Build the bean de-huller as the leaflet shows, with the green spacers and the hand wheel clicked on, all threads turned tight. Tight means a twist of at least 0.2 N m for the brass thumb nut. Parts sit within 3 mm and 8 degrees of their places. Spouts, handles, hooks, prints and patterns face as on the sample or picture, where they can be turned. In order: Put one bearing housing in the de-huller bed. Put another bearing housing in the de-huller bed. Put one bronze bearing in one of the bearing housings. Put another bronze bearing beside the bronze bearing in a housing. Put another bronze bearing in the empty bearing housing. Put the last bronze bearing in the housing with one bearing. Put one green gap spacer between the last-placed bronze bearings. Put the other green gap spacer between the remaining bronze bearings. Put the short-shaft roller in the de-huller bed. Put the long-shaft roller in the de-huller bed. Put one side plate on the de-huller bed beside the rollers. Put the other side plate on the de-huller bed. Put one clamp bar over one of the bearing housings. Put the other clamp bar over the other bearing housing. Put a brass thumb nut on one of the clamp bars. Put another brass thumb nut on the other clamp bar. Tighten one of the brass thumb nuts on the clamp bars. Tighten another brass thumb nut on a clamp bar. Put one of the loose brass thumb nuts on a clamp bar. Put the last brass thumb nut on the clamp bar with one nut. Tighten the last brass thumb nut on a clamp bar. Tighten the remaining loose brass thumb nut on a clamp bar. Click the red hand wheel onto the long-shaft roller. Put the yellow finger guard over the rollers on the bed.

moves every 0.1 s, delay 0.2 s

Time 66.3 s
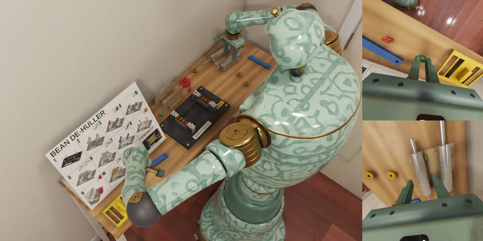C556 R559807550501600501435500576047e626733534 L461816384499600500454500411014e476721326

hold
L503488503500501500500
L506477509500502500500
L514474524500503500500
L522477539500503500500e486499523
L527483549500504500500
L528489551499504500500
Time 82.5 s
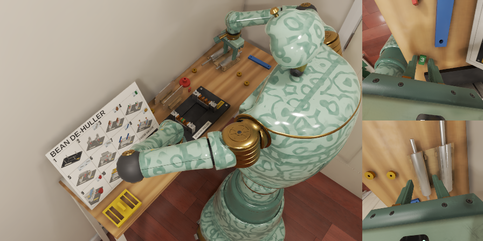C556 R559807550501600501435500576047e626733533 L497820417513599507462498592026e465725359

L500497500512500474500
L499497500512500474500
L499497501512500473500
L500497501510500479500
L501499501506500489500
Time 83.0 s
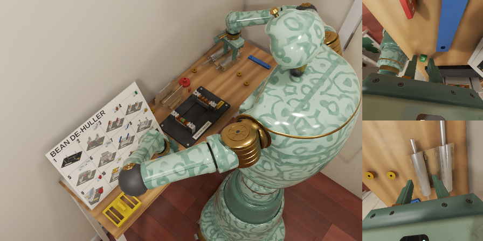C556 R559807550501600501435500576047e626733533 L498819417546587520461499592026e468728348

hold
hold
L501500500500500500485
hold
hold
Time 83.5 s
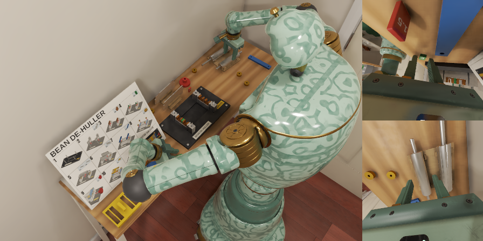C556 R559807550501600501435500576047e626733533 L498818417565570529461498592026e470733347

hold
L500500499499500500497
L500500499499500500497
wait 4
L501490500
L501481500500500502500
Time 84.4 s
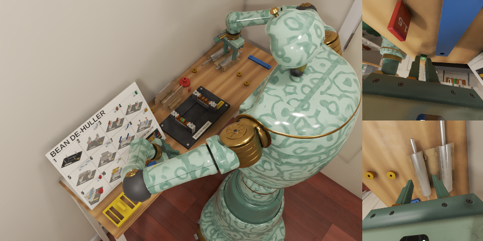C556 R559807550501600501435500576047e626733533 L498818417565570528461499592014e470733347

L500481499501502509500
L500487499501503517500
L501492499500504523497
L501495499500505526497
L500497498500506527497
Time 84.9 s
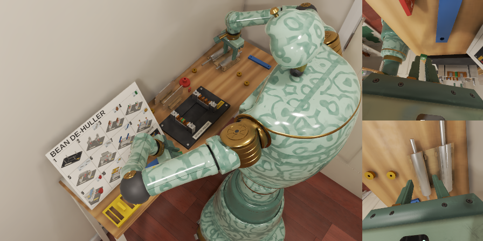C556 R559807550501600501435500576047e626733533 L497812417556578527464493593014e469726343

L499498498499506528497
L499499498498506528497
L499499498498506528497
L499500498497505528500e498516518
L498499498496505528500e501525520
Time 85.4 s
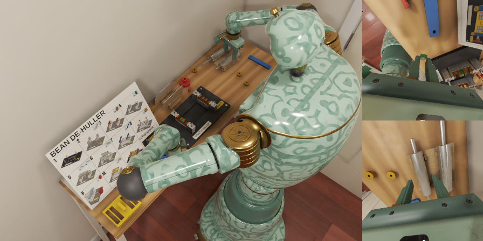C556 R559807550501600501435500576047e626733533 L498810416514596522481481596014e467722345

L498499498496505526500e504530521
L498500499496505525500e512542513
L499500499495505524500e526560500
L499500498494505524500e538567491
L499501496493505525500e546564490
